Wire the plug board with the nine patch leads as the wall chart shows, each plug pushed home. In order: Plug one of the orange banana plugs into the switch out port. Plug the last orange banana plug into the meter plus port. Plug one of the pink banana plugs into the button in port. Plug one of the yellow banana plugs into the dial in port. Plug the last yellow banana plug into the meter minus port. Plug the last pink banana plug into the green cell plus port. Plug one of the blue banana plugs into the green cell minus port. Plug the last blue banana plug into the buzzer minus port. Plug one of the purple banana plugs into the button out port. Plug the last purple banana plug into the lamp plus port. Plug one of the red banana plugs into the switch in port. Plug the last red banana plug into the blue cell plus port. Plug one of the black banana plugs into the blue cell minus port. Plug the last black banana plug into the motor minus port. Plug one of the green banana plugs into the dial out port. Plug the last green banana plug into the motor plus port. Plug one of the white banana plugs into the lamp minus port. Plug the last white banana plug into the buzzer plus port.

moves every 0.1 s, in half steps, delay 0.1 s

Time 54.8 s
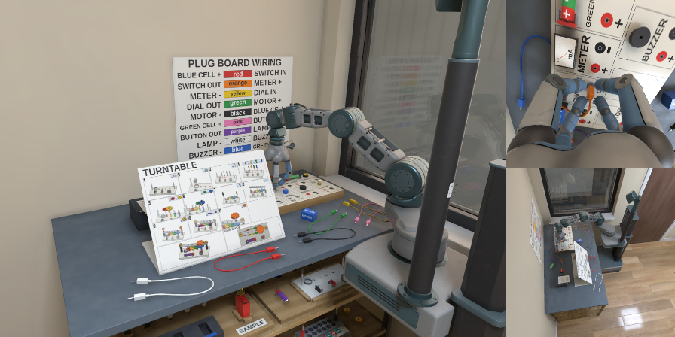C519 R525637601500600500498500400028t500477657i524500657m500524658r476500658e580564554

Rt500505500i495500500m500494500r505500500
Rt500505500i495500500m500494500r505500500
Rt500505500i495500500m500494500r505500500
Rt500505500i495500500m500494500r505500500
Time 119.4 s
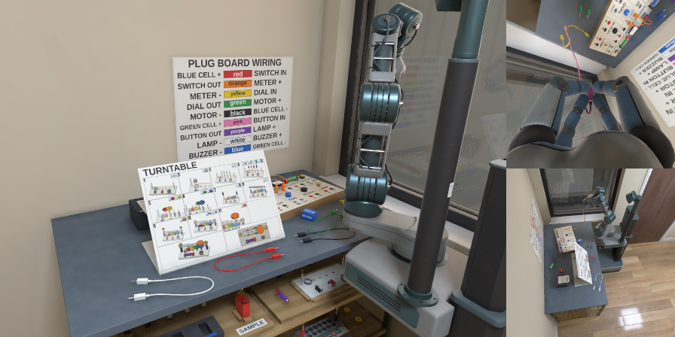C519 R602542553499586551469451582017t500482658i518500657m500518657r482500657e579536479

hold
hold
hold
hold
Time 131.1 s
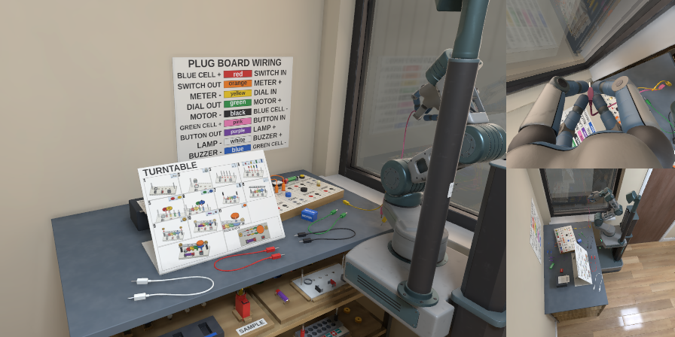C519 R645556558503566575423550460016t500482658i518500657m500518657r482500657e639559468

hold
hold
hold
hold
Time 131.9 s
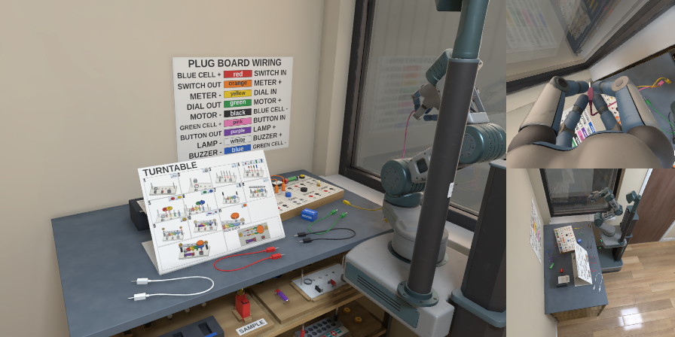C519 R645556558503566575423550460016t500482658i518500657m500518657r482500657e639559468

hold
hold
hold
hold
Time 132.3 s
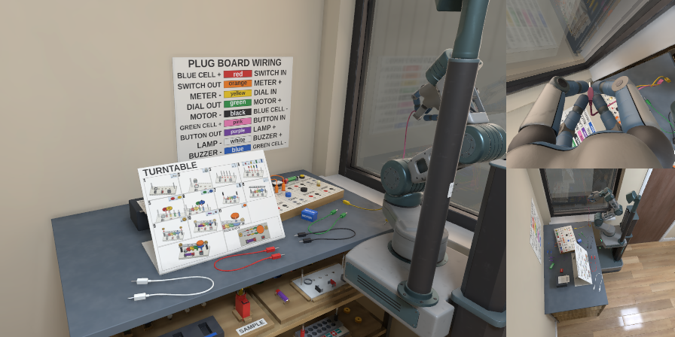C519 R645556558503566575423550460016t500482658i518500657m500518657r482500657e639559468

hold
hold
hold
hold
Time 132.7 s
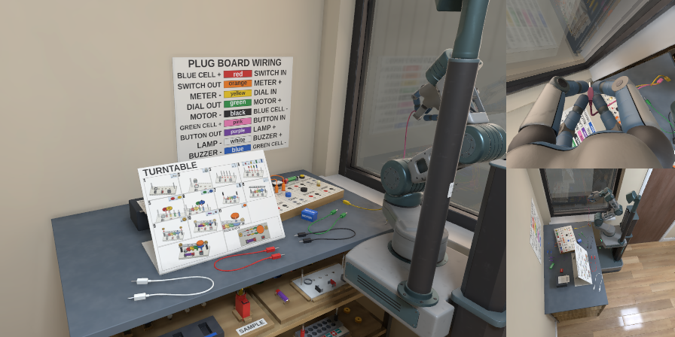C519 R645556558503566575423550460016t500482658i518500657m500518657r482500657e639559468

hold
hold
hold
hold
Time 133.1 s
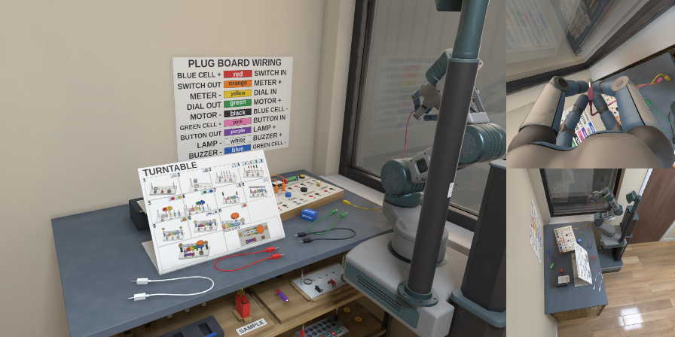C519 R645556558503566575423550460016t500482658i518500657m500518657r482500657e639559468

hold
hold
hold
hold
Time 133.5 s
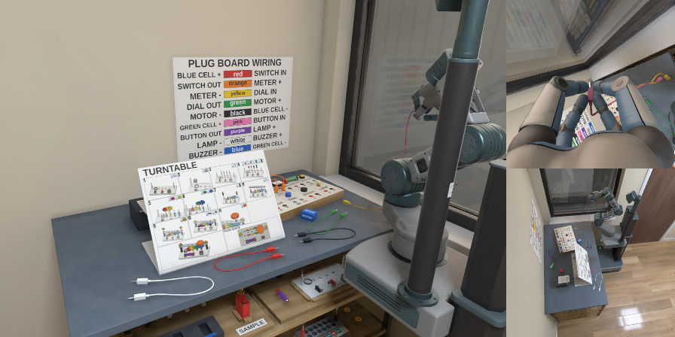C519 R645556558503566575423550460016t500482658i518500657m500518657r482500657e639559468

hold
hold
hold
hold
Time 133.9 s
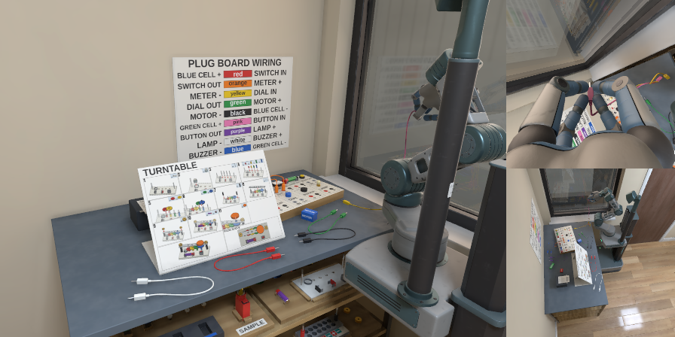C519 R645556558503566575423550460016t500482658i518500657m500518657r482500657e639559468

R489498510496486484500
R476498521493470464500
R459498534489456446500
R450496539487444435500
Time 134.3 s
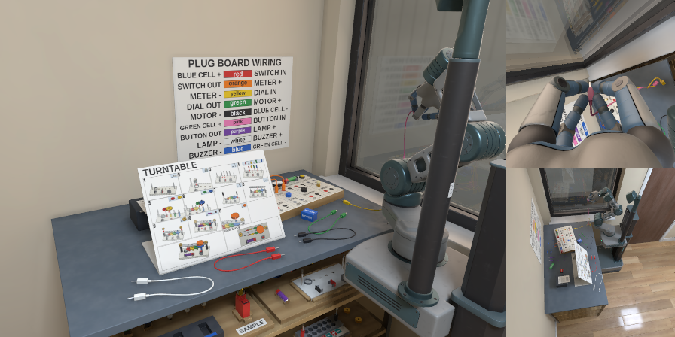C519 R643556560503567574434557451016t500482658i518500657m500518657r482500657e637557469

R445494543485436429500
R445494543483432430500
R446496539482428432500
R446498534483426436500
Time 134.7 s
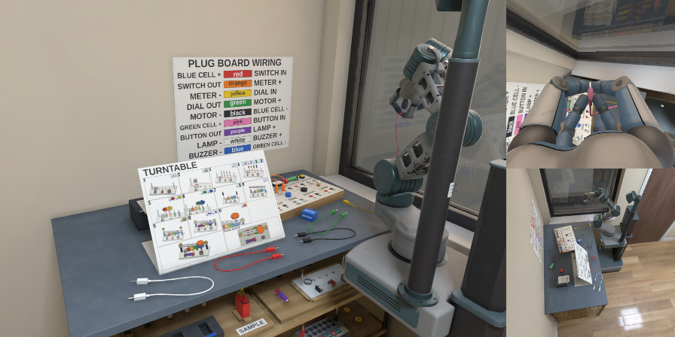C519 R632555569507573568495568427016t500482658i518500657m500518657r482500657e623550474

R448500527483424440500
R449500523483424442500
R451502518483422447500
R452502513485420452500
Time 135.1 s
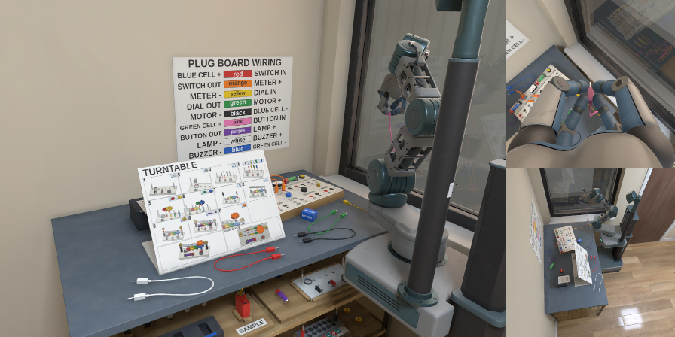C519 R621556575506579561562545436016t500482658i518500657m500518657r482500657e611544479

R454504508486418456500
R453506504487416458500
R452508502490414459500
R455512504490414461500
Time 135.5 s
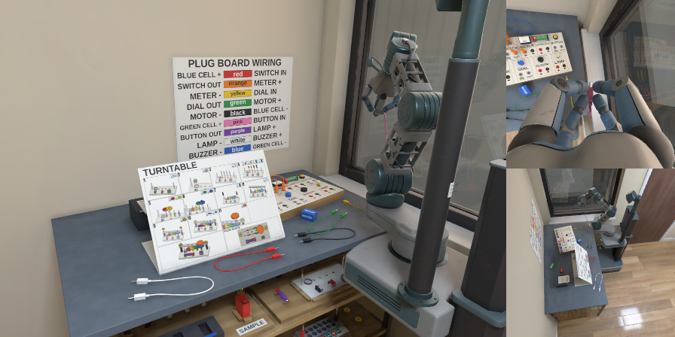C519 R611557577500584554598512482016t500482658i518500657m500518657r482500657e608542482

R455514505491412463500
R453518506493412462500
R454522508495412462500
R453524511495412462500
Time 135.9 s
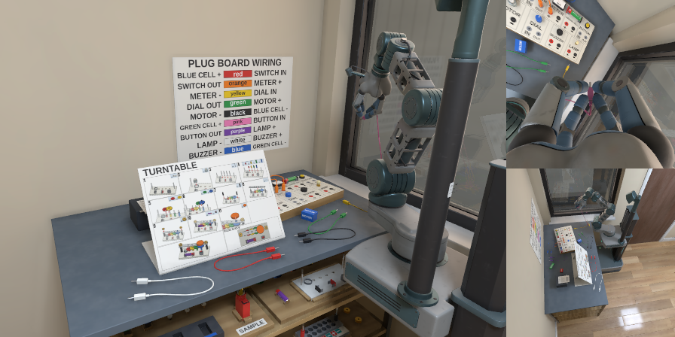C519 R601560578493589546588484544016t500482658i518500657m500518657r482500657e613540487

R454528514493412462500
R456534518493414464500
R458538519495422468500
R459540521496434472500
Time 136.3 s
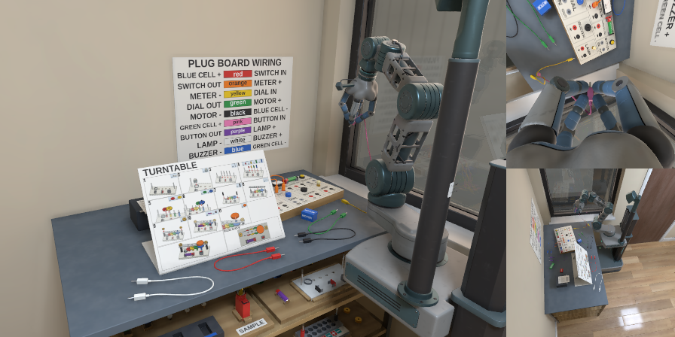C519 R591566580492593537537468587016t500482658i518500657m500518657r482500657e611537493

R458540526498442475500e401486508
R461544529501454478500e401486502
R468548530502468482500e418488502
R472550529502476482500e441492508
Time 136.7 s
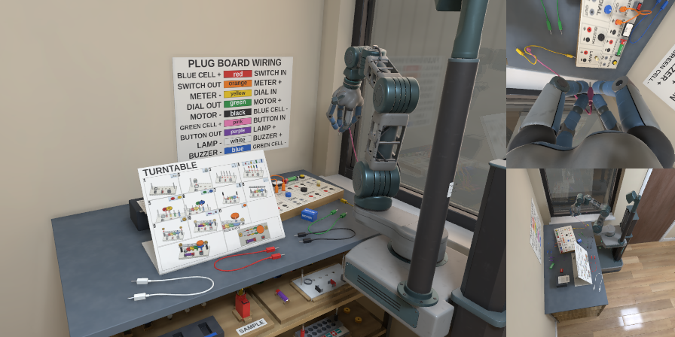C519 R583575586495595532490468594016t500482658i518500657m500518657r482500657e593534496

R469560539507484483500
R464570549508494482500
R461578552509500484500
R460580555511500483500
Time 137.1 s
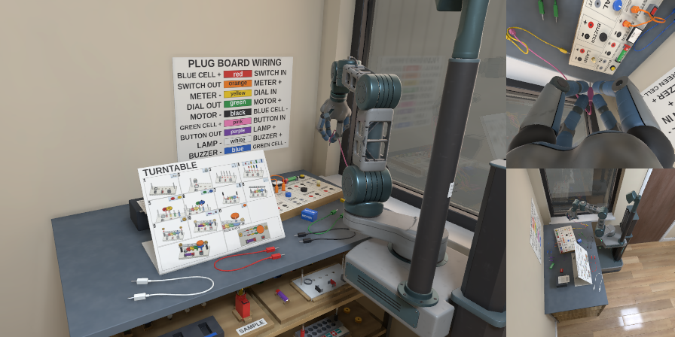C519 R576588594501594534474467591016t500482658i518500657m500518657r482500657e583533501

R462582554511500483500
R462586554511500483500
R464592553511500483500
R468594552512498485500
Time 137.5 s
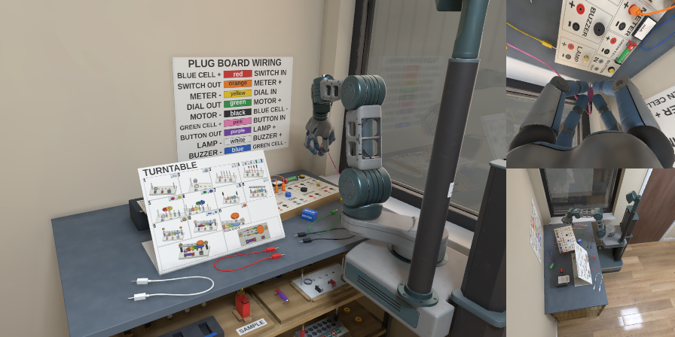C519 R568606605512591540469465588016t500482658i518500657m500518657r482500657e576535511

R473592548512498485500
R477590542510500486500
R485576529507500491500
R494556513505500496500
